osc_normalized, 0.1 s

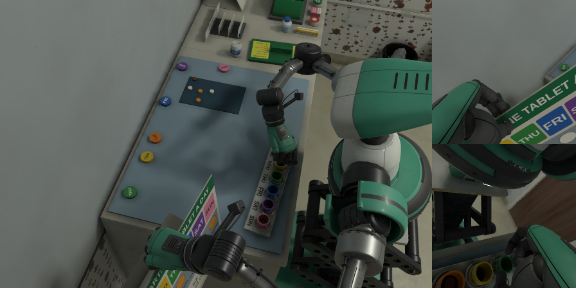R 291 -48 101, 0 0 -100, -67 75 0, 16, tips 17 25 106, 18 69 107, 6 43 74, -10 40 65, -22 39 59. L 494 461 365, 14 -2 -99, -97 20 -14, 0, tips 14 -39 124, 24 -53 125, 5 -52 124, -10 -43 56, -22 -42 51. Base. Camera 335 755 1172, 13 -59 -79, -97 -25 2

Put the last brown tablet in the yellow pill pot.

[0.004, 0.004, 0.007, 0.000, 0.000, 0.000, 0.67, 0.000, 0.000, 0.000, 0.000, 0.000, 0.000, 0.000, 0.000, 0.000, 0.000, 0.000, 0.000, 0.000, 0.000, 0.000, 0.000, 0.000, 0.000, 0.000, 0.000, 0.000, 1.00, 0.000, 0.000, 0.000, 0.000, 0.000, 0.000, 0.000, 0.000, 0.000, 0.000, 0.000, 0.000, 0.000, 0.000, 0.000, 0.000, 0.000, 0.000]
